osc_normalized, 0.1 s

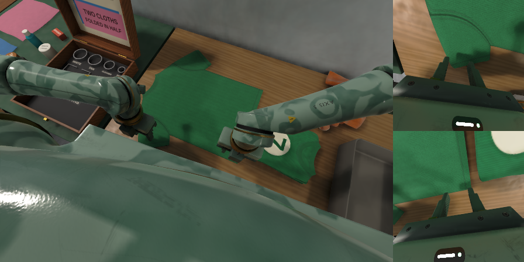R 276 -47 55, 1 0 -100, -6 -100 0, 44. L 236 253 48, -9 1 -100, -6 -100 -1, 44. Base. Head 20 69. Camera 124 20 554, 34 12 -93, 34 -94 0

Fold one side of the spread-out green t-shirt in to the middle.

[-0.010, 0.000, -0.042, -0.003, 0.007, 0.000, 0.20, -0.031, -0.012, -0.036, 0.000, 0.000, 0.000, 0.20, 0.000, 0.000, 0.000, 0.000, 0.000]
